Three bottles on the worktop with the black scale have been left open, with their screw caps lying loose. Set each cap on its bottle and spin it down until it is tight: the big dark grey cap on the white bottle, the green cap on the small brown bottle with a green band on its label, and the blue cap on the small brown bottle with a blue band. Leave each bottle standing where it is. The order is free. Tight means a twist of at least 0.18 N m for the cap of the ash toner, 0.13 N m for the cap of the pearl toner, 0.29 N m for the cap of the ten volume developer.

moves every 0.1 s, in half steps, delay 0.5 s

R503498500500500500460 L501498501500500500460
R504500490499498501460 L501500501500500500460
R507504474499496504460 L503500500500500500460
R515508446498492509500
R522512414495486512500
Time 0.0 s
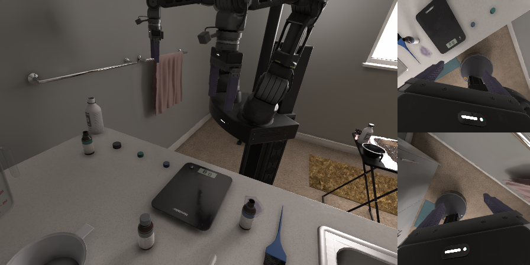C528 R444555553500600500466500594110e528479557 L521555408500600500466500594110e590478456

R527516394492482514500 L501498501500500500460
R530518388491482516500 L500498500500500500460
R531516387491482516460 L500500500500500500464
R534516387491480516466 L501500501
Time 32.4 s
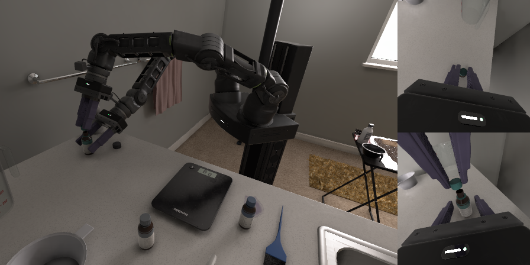C528 R410604403451544425416500555061e482527514 L412586405478588457411500546021e512522434

R501498501500500500460
R503498503500500500465
hold
hold
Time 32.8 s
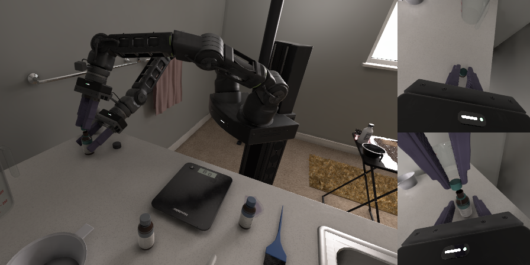C528 R410604403451544425416500555048e482527514 L412586405478588457411500546021e512522434

hold
hold
L502508504
L500516506
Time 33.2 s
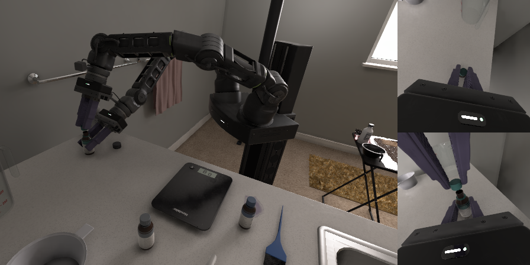C528 R410604404451544425416500555031e482527514 L412586405478588457411500546021e512522434

L502516504497500500500
L501510501
L501504501
hold
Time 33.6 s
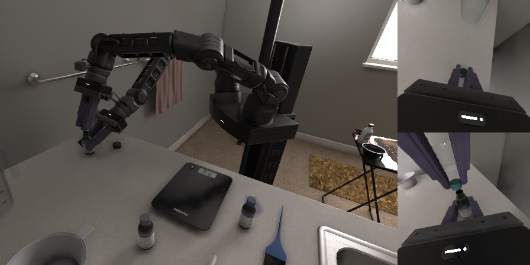C528 R410604404451544425416500555031e482527514 L412586405478588457411500546021e512522434

hold
L504502501
L504504501
L501504501
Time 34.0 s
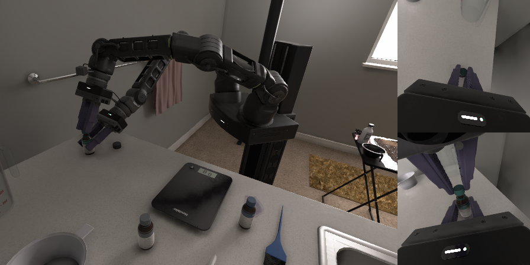C528 R410604404451544425416500555031e482527514 L411589406478587457411500546021e511523434

hold
L501502501500510500500
L501502501500524500500
L500502503500542500500
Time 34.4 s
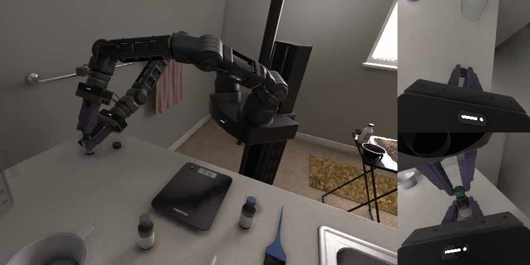C528 R410604404451544425416500555031e482527514 L411590406478587457411500546021e511523434

L500502503500556500500
L500502503500562500500
L502502504500566500500
L500502506500566500500e535508445
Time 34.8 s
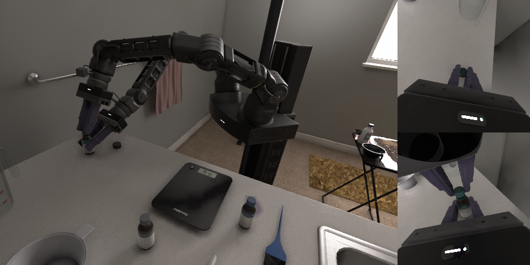C528 R410604404451544425416500555031e482527515 L411590406476587458414500551021e512523433

L500502506499566499500
L500502506499566499500
L500502506500566500500
L502502507500566500500
